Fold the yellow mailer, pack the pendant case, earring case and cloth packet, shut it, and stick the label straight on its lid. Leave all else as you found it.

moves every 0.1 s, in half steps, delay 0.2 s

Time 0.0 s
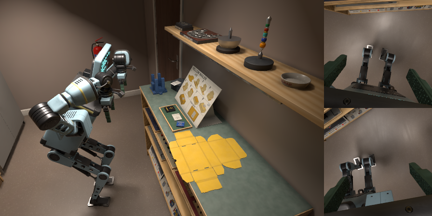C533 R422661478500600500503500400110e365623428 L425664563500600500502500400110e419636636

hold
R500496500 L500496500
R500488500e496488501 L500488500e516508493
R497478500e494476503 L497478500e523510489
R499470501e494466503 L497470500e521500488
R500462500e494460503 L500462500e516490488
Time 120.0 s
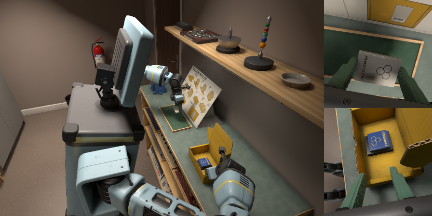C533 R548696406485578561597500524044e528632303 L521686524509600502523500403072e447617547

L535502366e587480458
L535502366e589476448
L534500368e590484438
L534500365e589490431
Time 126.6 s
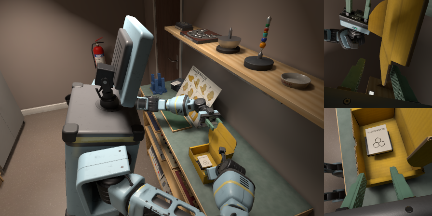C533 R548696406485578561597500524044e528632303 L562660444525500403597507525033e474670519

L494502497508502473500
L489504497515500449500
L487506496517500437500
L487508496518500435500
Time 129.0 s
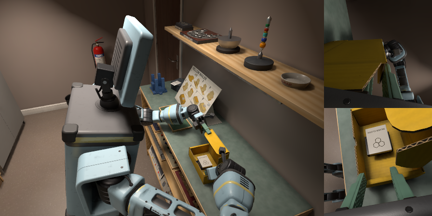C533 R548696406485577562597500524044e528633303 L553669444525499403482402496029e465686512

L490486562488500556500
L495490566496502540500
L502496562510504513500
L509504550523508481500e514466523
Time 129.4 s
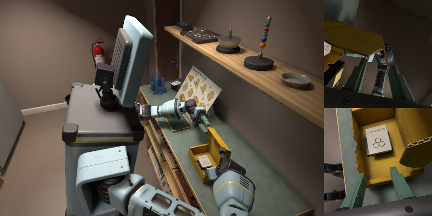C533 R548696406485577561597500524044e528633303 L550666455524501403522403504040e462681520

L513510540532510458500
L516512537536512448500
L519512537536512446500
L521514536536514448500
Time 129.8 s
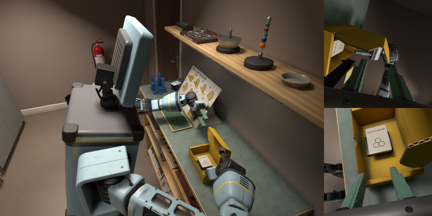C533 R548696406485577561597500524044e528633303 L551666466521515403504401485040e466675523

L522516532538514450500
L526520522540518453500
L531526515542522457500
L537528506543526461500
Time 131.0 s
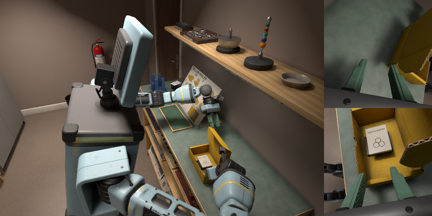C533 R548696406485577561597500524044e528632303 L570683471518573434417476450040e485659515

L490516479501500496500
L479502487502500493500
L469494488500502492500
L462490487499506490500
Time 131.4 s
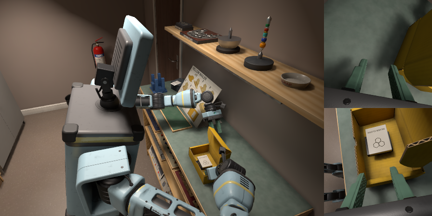C533 R548696406485577561597500524044e528633303 L569689465520573435416479450040e482664515

L462490481493510490500
L465494475487514493500
L469496471486516494500
L481496463483518494500
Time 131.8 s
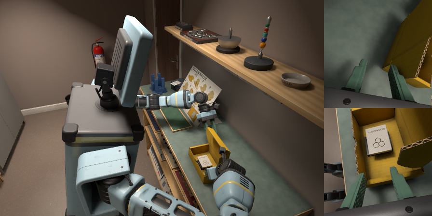C533 R548696406485577561597500524044e528633303 L561686463523571433413485454040e477667519

R499530499 L491498459482520495500
L502500453487520498500
L512502452494516500500
L522504457
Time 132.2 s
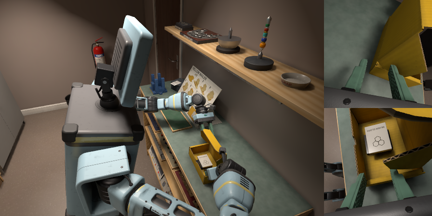C533 R548696405485578561597500524044e528632303 L556685455515560422406485470040e476671516

L525506465500502500500
L519504482
hold
hold
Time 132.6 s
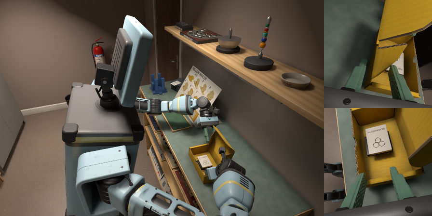C533 R548696406485578561597500524044e528632303 L559685447511560420404485476040e481671511

L504502499
L503502497500500500460
L502502490502500493500
L499502484505500485500
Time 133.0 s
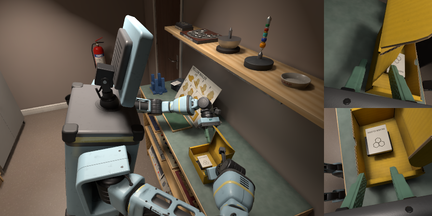C533 R548696406485577561597500524044e528633303 L560685447511560420404485475035e481671511

L497504483506500480500
L496502484505500482500e484508512
L499504484502500490500
hold
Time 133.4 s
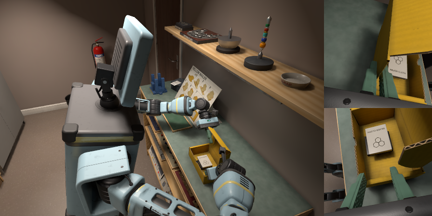C533 R548696406485578561597500524044e528632303 L559685445518561423403497476007e479672512

L504504487497498500500
hold
L504506487
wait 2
R500512500
R500496500
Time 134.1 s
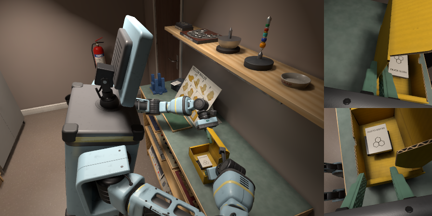C533 R548696406485578561597500524044e528632303 L558685444519561423403501477006e478672513

R497482500496500499500
R490472498494500494500 L500502497501498499500
R473472492489502488500 L493504501504500487500
R456476489482502484500 L489506500508500473500
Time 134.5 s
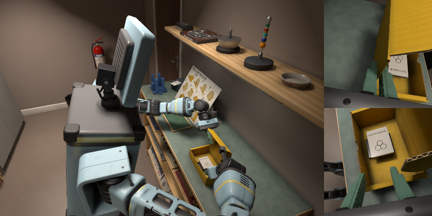C533 R548693405486579559597499524044e528630303 L559685442520560422403500476006e478673513

R444468493473502481500e503440511 L487506498508500468500
R441454505469502480500e513430537 L489506497508500468500
R453442526468502484500e524424568 L489508497508500468500
R467436546468502489500e529422597 L489510497508500468500
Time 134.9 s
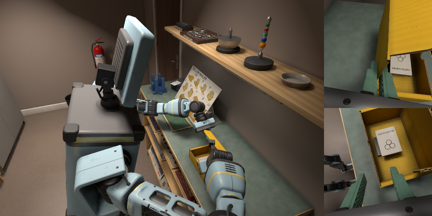C533 R538685404498589546597490523044e528617305 L557686442532559426405521476006e472676516

R478430560469502491500e525422615 L487510498509502469500
R489434569473502492500e515430619 L487510498508502470500
R510450571480500497500 L493508498505500482500
R534468570489500497500
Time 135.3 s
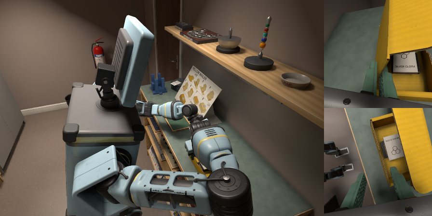C533 R531671415507597524596487524044e533601328 L554687442546554429414545478006e464681519

R551486565
R555492560500500500500
R550496552
R540496542e501504541
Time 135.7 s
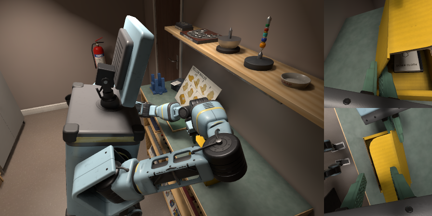C533 R538664428509598517596486525044e534599342 L554687442549552430416550478006e464681519

R522498523
R507500507
hold
hold
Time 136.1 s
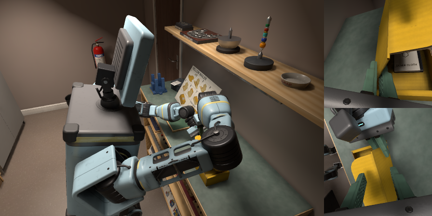C533 R546663437509598517596487525044e535600351 L554687442549552430416550478006e464681519

hold
hold
hold
R500500500
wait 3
R502514490500496500506
R505524482500492500500
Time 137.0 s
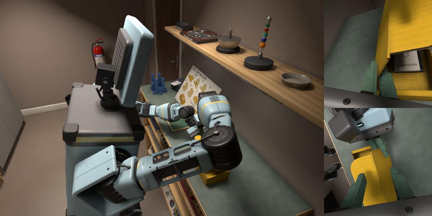C533 R546663437509598517596486525044e535600351 L554687442549552430416550478006e464681519

R506528483
R504526487500496500500
R502524493
R500520497
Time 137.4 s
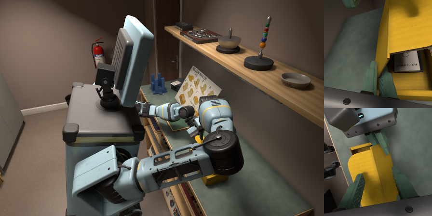C533 R547667434509598518595486528050e535602348 L554687442549552430416550478006e463681519

R500512500
R501506501
hold
hold
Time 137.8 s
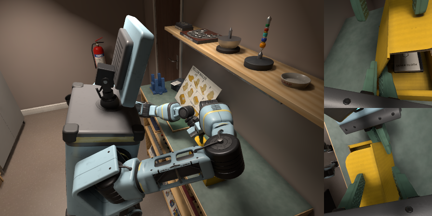C533 R547671433508598518595486530050e536605347 L554687442549552430416550478006e463681519

L500500500500500500500
hold
hold
hold
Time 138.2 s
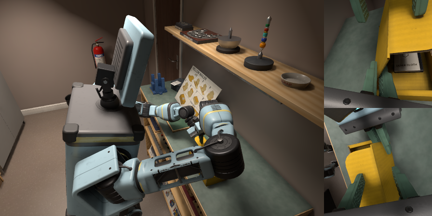C533 R547671433508598518595487530050e536605347 L554687442549552430416550478006e463681519

L500500500500500500538
hold
hold
hold
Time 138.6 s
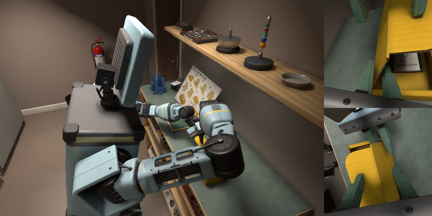C533 R547671433508598518595486530050e536605347 L554687442549552430416550478030e463681519

hold
L491506505499496504500
L480510514498490507500
L474508522500492506500
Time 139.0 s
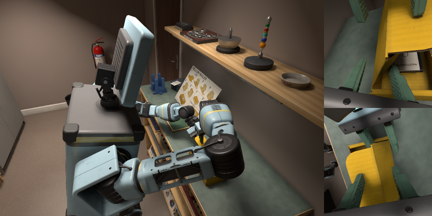C533 R547671433508598518595487529050e536605347 L553687442549552430416549477044e463681520

L474502522499496501500
L475492529499498501500
L477484536499498501500
L487482541497496508500
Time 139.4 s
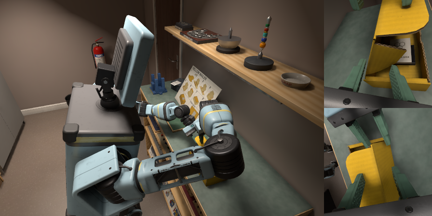C533 R547671433508598518595486530050e536605347 L548688446551553432416547473044e458681523

L501484538495498518500
L522488534495500535500
L539492529495500549500
L552494519496502551500
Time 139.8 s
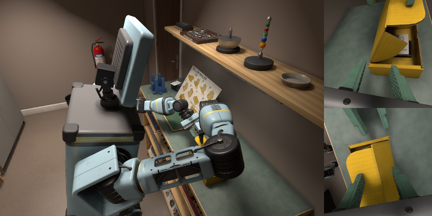C533 R547671433509598518595486530050e536605347 L546685455547556432412537471044e455677528

L559496512501506547500
L567504497508512534500
L573512480517518517500
L564530466521518507500
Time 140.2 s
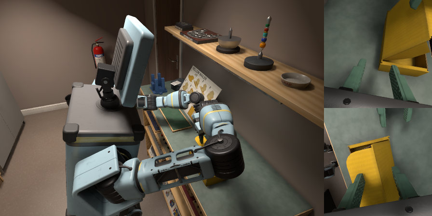C533 R547671433508598518595487529050e536605347 L560683458518569430403501476044e479666518

L546546456520514503500
R494508497 L529558450517512500500
R487518496501500496500 L522560448516508499500
R486526494502500493500 L514550456514506500500
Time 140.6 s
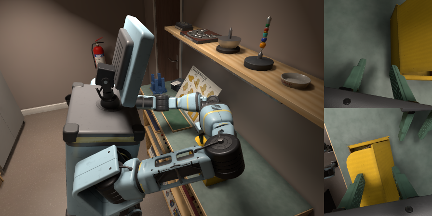C533 R547672433508598518595487529050e536605347 L571692449507579439401499488044e493660502

R486528494502500493500 L502534468508504500500
R487528496502500493500 L491518476
R492530497502500493500 L481510480503500500500
R494530497503500492500 L485502487
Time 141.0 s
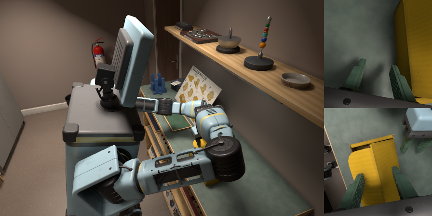C533 R543677432513597519594481529050e537606346 L572700441505582444400500491044e495661495

R497530500503502492500 L494500494
R500532500503502492500
R501532501502500490500e501506510
R504532501e501506510
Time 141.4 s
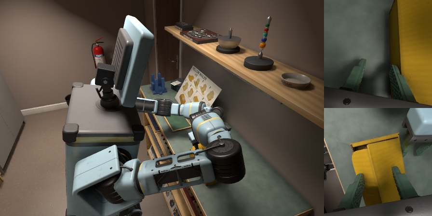C533 R542684432519596521593476528051e537608346 L570700439505583445400500491043e494662496

R508532503501500496500
R508534503500500500500
R507532502498500507500
R504522501
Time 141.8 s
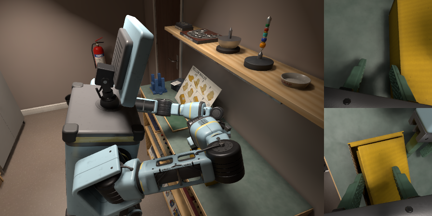C533 R542691432521596521592474528051e538611348 L570700439505583445400500491043e494662495

hold
hold
R500502500498500507517
R496504499495498515500
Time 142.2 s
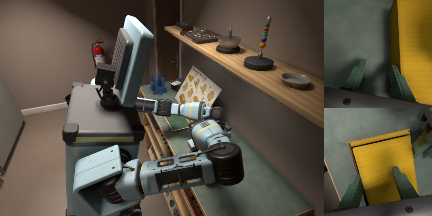C533 R542693432518596520593477528051e538613348 L570700439505583445400500491043e494662495

R493508498493498518500
R493508498495498518500
R492510500495498518500
R493512498494498520500
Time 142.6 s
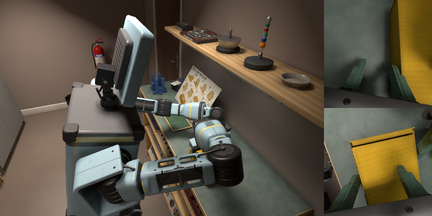C533 R541694431506598517595489530068e539615348 L570700439505583445400500491044e494662495

R494512500494498520500
R494510500494498520500
R494510500494498520500
R496510501495498518500
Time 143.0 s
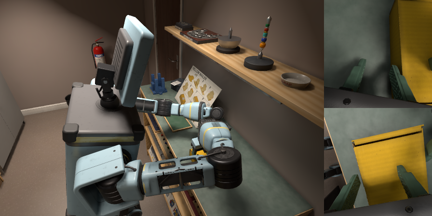C533 R540696431492599512595503531068e539620350 L570700439505583445400500491044e494662495

R496508501496500513500e501508510
R496510501498500507500e501502507
hold
hold
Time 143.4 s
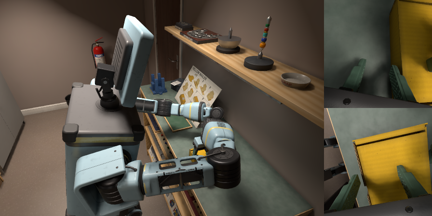C533 R540696431485598510594511531068e539621351 L570701439505583445400500491044e494662495

L510498513
L515492524497498500500
L507478524496496499500
R496508501 L494464517493494498500
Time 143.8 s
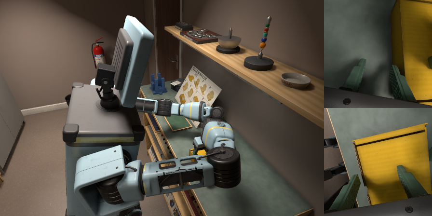C533 R540696431485598510594511531068e539621351 L571700441505583444400500490044e495661496

R497492500 L481442515487490498500e476498548
R499474499 L471422522486486497500
R502460493506502500500 L460412539490486498500
R502456484513506496500 L448416553497490503500
